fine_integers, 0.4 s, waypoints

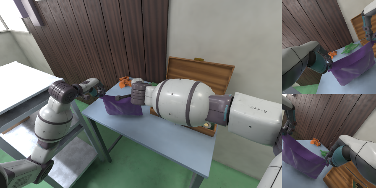R 728 162 1078, 30 26 -92, 79 47 39, 0, tips 19 50 154, 30 61 154, 7 61 155. L 636 366 1078, 39 5 -92, -88 -26 -39, 0, tips 24 -54 151, 32 -70 155, 6 -63 152. Base. Camera 239 -205 1554, 65 45 -61, 52 -85 -8
72838,16152,107764,14424,25719,5811,0,1934,4952,15364,3021,6067,15433,714,6068,15463,63584,36572,107765,-22490,17073,-4157,0,2435,-5359,15125,3240,-6990,15468,598,-6284,15164,0,0,0

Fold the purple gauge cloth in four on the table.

74643,16109,110771,12557,26193,7014,0,2584,8687,13614,2805,3693,14251,707,4915,14810,63484,35775,110979,-22334,15812,-4733,0,2607,-8093,13816,2868,-4747,14432,647,-5732,14873,-15,-6,1
